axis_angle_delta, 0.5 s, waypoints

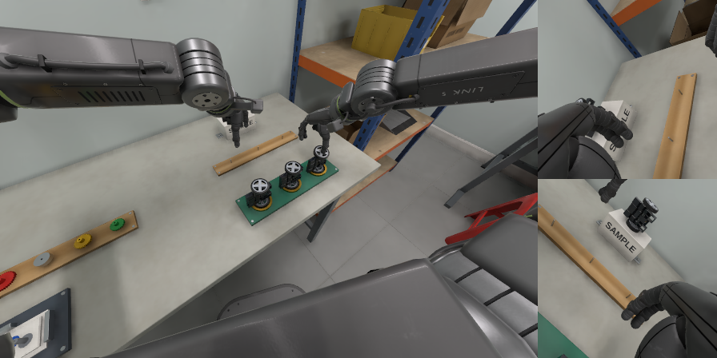R 463 -232 890, -3 -2 -100, 93 38 -3, 63, tips 12 0 104, 20 75 105, 5 75 105, -8 34 55, -18 32 50. L 501 -42 932, 1 0 -100, -94 35 -1, 64, tips 13 -1 105, 20 -77 106, 6 -78 106, -8 -34 55, -18 -33 50. Base. Camera 124 -20 1224, 59 -15 -80, -25 -97 0

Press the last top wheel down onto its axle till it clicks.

right position: 0.0 -0.2 0.2; rotation: 0.41 -0.91 -0.08 1.0; gripper: 4.3; thumb: 0.5 1.3 0.1; index: 0.0 0.0 0.0; middle: 0.0 0.0 0.0; ring: 0.0 -0.1 0.0; little: 0.0 0.0 -0.1
left position: 0.1 0.0 0.0; gripper: 6.5; thumb: 0.0 0.0 0.0; index: 0.0 0.0 0.0; middle: 0.0 0.0 0.0; ring: 0.0 0.0 0.0; little: 0.0 0.0 0.0
base: 0.0 0.0 0.0
